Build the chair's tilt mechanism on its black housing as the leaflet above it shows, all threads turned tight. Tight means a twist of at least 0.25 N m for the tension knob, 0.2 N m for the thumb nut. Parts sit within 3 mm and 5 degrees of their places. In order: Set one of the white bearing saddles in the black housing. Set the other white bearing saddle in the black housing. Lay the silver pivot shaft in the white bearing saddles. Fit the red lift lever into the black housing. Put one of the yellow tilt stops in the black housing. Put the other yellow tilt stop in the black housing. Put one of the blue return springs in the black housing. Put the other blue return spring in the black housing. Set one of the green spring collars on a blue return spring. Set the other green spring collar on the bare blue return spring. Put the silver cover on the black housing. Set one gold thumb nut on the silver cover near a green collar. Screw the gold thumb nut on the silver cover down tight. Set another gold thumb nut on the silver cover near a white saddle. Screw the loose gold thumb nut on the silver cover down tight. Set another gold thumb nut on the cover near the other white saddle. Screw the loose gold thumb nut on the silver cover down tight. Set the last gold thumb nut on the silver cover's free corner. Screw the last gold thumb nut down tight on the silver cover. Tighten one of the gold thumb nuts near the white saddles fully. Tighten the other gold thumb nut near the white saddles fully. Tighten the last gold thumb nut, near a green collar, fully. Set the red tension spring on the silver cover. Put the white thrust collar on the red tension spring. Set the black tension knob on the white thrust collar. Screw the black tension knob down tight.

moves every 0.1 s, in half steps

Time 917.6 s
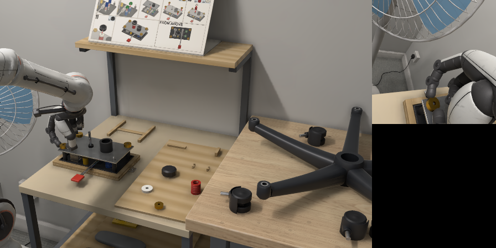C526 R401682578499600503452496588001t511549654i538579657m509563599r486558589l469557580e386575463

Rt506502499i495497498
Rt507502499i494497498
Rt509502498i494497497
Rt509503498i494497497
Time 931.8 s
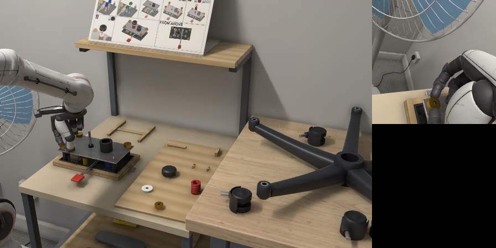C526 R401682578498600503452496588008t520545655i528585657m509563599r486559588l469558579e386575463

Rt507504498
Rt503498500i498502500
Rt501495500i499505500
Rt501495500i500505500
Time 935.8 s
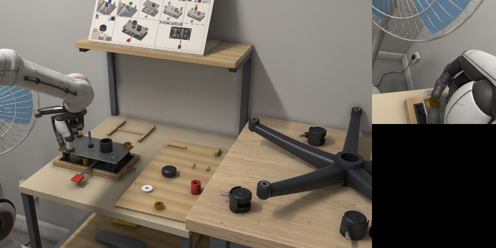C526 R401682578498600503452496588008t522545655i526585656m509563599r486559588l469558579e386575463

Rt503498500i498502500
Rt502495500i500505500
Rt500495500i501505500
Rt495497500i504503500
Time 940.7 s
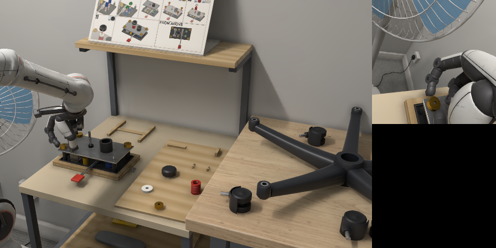C526 R401682577498600503452496588003t509548654i540582656m509563599r486559588l469558579e386575463

Rt505505499
hold
Rt504503499
Rt504503499i497497499
hold
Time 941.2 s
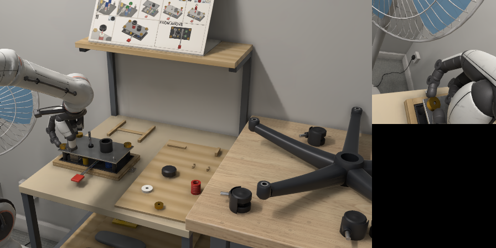C526 R401682577498600503452496588002t511549654i537581656m509563599r486559588l469558579e386575463

Rt504503499
Rt505503499
hold
Ri498497498
Rt503503499
Rt501499499i500500499
Rt499496500i503504500
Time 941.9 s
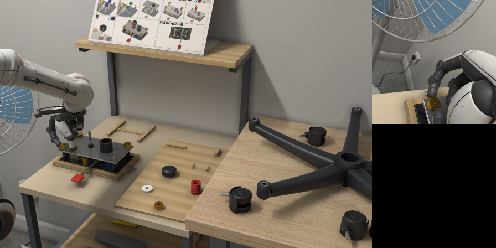C526 R401682577498600503452496587004t511548654i537582656m509563599r486559588l469558579e386575463

Rt499495500i503505500
Rt502494500i499505500
Rt508494500i493505500
Rt512495500i489504500
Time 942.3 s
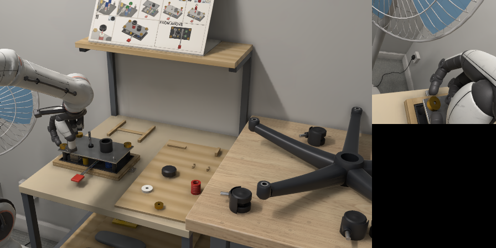C526 R401682577498600503452496588014t516541654i533589656m509563599r486559588l469558579e386575463

Rt511497500i490503500
Rt499501500i501501500m500500501
Rt502501500i497502500m499499506r500500503l500499502
hold
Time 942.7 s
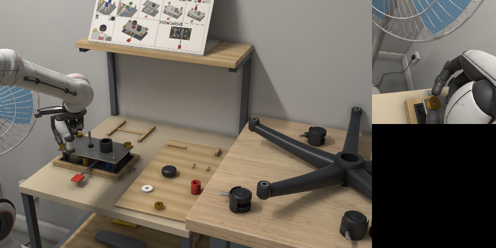C526 R401682577498600503452496588016t522540654i527592656m509562603r486559590l469557580e386575463

Rt503499500i496503500r499500503l500500502
Rt501497500i498504500m500500501r499499502l500500502
Ri499503500r500499502
hold
Rr500499501l501499501
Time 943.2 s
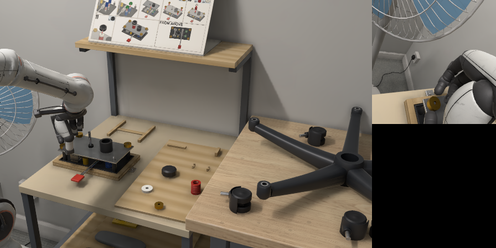C526 R401682577498600503452496588021t524537654i524596656m509562605r486557594l469556583e386575463

Rr500499501
Rl501499501
Rl501499501
hold
R501496498
R501486498
R501472498t499497500i499503500
R503460497
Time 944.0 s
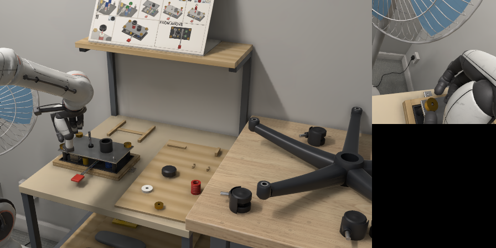C526 R401679577498600504452496588022t524536654i524597656m509562605r486557594l470555584e385575462

R511456488500502500500
R542462465500506500500
R571478440500510500500
R589498426500512500500
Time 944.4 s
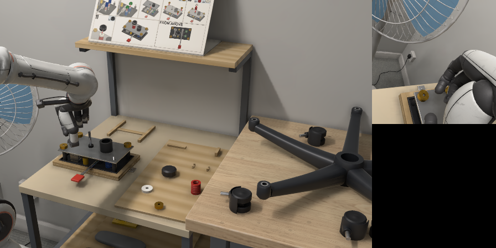C526 R410672570498600504456495590025t523534654i523599656m509562605r486557594l470555584e382575455

R591512423497516500500
R594522420497518500500
R593524422497518497500
R593524422497520497500
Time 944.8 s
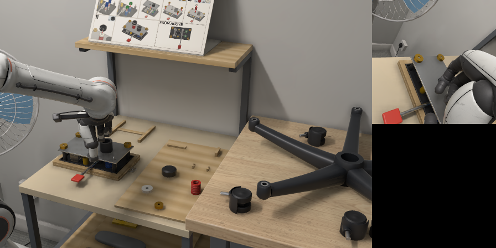C526 R430675554498600505468494594025t523534654i523599656m509562605r486557594l470555584e378575453

R593524422496522499500
R595524419496522499500
R593524422496520499500
R594526420497520497500
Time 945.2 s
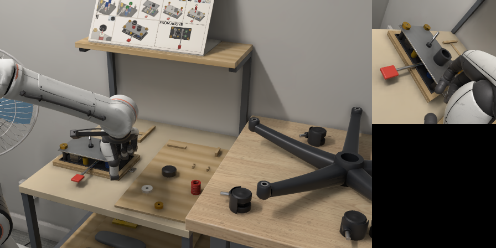C526 R450680537498600505483494598025t523534654i523599656m509562605r486557594l470555584e379575457

R593524422497520497500
R593524422494520498500
R591524423494518498500
R589524426497516497500
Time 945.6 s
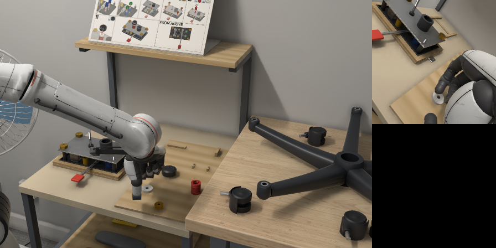C526 R470685520499600505498495600025t523534654i523599656m509562605r486557594l470555584e388575461

R581520432497512497500
R558514449497508497500
R539510468
R519506485
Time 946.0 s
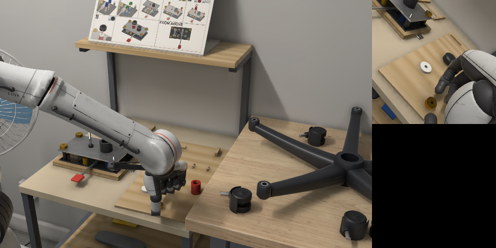C526 R483688509500600505504495600025t523534654i523599656m509562605r486557594l470555584e398576461

R505502494
hold
hold
hold
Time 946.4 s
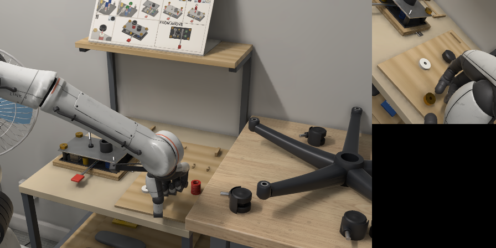C526 R484689508500600504504496600025t523534654i523599656m509562605r486557594l470555584e398576461

hold
R499500502
hold
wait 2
R499500504t501504500i500499500
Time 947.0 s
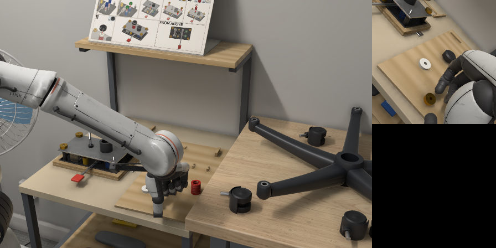C526 R484689508500600504504496600025t523534654i523599656m509562605r486557594l470555584e398576461

R498500511t501506500i501497499m500500498r500500498l500500499
R498506517500502500500t500502500i500499500m500500501r500500499l500500501
R498512520t500502500i500498500m500500499r500500498l500500499
R499520513t500503499i500497499m500500495r500500496l501501496
